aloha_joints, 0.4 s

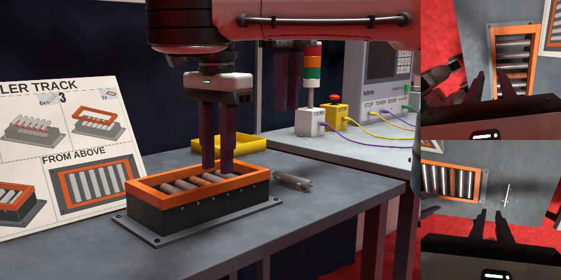R joints 102 31 -85 109 -76 97 -81, 394 -98 208, 0 0 -100, -35 -94 0, 26. L joints 90 29 -88 99 90 -92 -35, 453 98 119, 0 0 -100, 96 -27 0, 36. Torso joints 390. Base. Camera 92 747 331, 49 -84 -22, -87 -50 -1
[1.572, 0.503, -1.533, 1.723, 1.579, -1.610, -0.619, 0.28, 1.786, 0.547, -1.486, 1.906, -1.334, 1.694, -1.406, 0.20, 0.390, 0.000, 0.000, 0.000]

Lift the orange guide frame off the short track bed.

[1.561, 0.439, -1.536, 1.670, 1.562, -1.600, -0.694, 0.28, 1.786, 0.549, -1.486, 1.906, -1.334, 1.694, -1.407, 0.20, 0.390, 0.000, 0.000, 0.000]
